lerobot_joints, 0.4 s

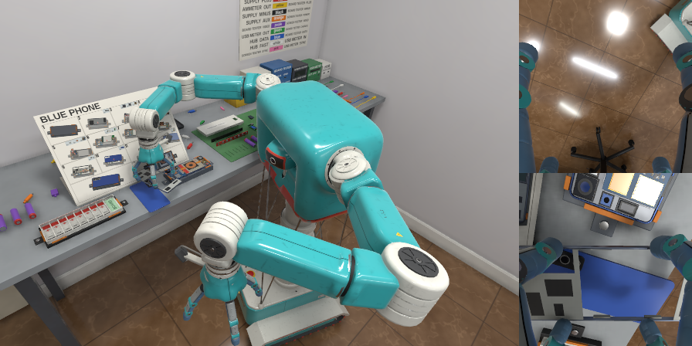R joints 85 45 -69 90 89 -91 -23, 509 -153 63, 1 0 -100, 8 100 0, 92, tips 0 -52 123, 53 0 123, 0 53 123, -53 0 123. L joints 70 89 -51 108 -78 97 -53, 423 413 155, 0 0 -100, 0 -100 0, 126, tips 0 73 123, 73 0 123, 0 -73 123, -73 0 123. Torso joints 323. Base. Camera 500 718 729, -31 -72 -62, -93 36 6
{"right_j1.pos": 85.1, "right_j2.pos": 44.6, "right_j3.pos": -69.2, "right_j4.pos": 90.3, "right_j5.pos": 89.0, "right_j6.pos": -90.8, "right_j7.pos": -22.6, "right_grip.pos": 73, "right_thumb_x.pos": 0.0, "right_thumb_y.pos": -51.9, "right_thumb_z.pos": 123.4, "right_index_x.pos": 53.4, "right_index_y.pos": 0.0, "right_index_z.pos": 123.1, "right_middle_x.pos": 0.0, "right_middle_y.pos": 53.2, "right_middle_z.pos": 123.2, "right_ring_x.pos": -52.9, "right_ring_y.pos": 0.0, "right_ring_z.pos": 123.2, "left_j1.pos": 70.4, "left_j2.pos": 89.5, "left_j3.pos": -50.8, "left_j4.pos": 107.7, "left_j5.pos": -77.8, "left_j6.pos": 97.5, "left_j7.pos": -52.9, "left_grip.pos": 100, "left_thumb_x.pos": 0.0, "left_thumb_y.pos": 72.7, "left_thumb_z.pos": 123.1, "left_index_x.pos": 72.8, "left_index_y.pos": 0.0, "left_index_z.pos": 123.1, "left_middle_x.pos": 0.0, "left_middle_y.pos": -72.8, "left_middle_z.pos": 123.1, "left_ring_x.pos": -72.8, "left_ring_y.pos": 0.0, "left_ring_z.pos": 123.1, "t1.pos": 322.9, "forward.pos": 0.0, "left.pos": 0.0, "turn_left.pos": 0.0}

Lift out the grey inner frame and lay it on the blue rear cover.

{"right_j1.pos": 85.3, "right_j2.pos": 39.8, "right_j3.pos": -69.7, "right_j4.pos": 82.1, "right_j5.pos": 87.3, "right_j6.pos": -90.1, "right_j7.pos": -11.1, "right_grip.pos": 61, "right_thumb_x.pos": 0.0, "right_thumb_y.pos": -39.3, "right_thumb_z.pos": 122.2, "right_index_x.pos": 33.9, "right_index_y.pos": 0.0, "right_index_z.pos": 122.1, "right_middle_x.pos": 0.0, "right_middle_y.pos": 34.2, "right_middle_z.pos": 122.2, "right_ring_x.pos": -33.4, "right_ring_y.pos": 0.0, "right_ring_z.pos": 122.1, "left_j1.pos": 70.4, "left_j2.pos": 89.5, "left_j3.pos": -50.8, "left_j4.pos": 107.7, "left_j5.pos": -77.8, "left_j6.pos": 97.5, "left_j7.pos": -52.9, "left_grip.pos": 100, "left_thumb_x.pos": 0.0, "left_thumb_y.pos": 72.7, "left_thumb_z.pos": 123.1, "left_index_x.pos": 72.8, "left_index_y.pos": 0.0, "left_index_z.pos": 123.1, "left_middle_x.pos": 0.0, "left_middle_y.pos": -72.8, "left_middle_z.pos": 123.1, "left_ring_x.pos": -72.8, "left_ring_y.pos": 0.0, "left_ring_z.pos": 123.1, "t1.pos": 322.9, "forward.pos": 0.2, "left.pos": 0.0, "turn_left.pos": 0.0}
